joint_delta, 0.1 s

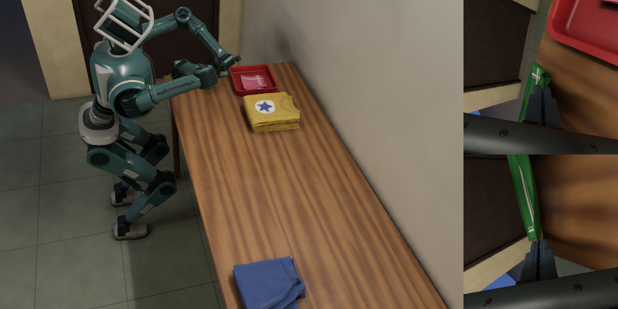R joints 107 5 -113 114 -103 22 117, 295 177 58, -4 70 -71, 5 -71 -70, 2. L joints 106 11 -123 78 -87 106 63, 501 193 61, -5 71 -70, 5 -70 -71, 2. Torso joints 255. Base. Camera 34 -1677 1384, 21 67 -71, 97 -25 5

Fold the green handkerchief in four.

R497528482525479488497498 L486472499470511501510498 T501
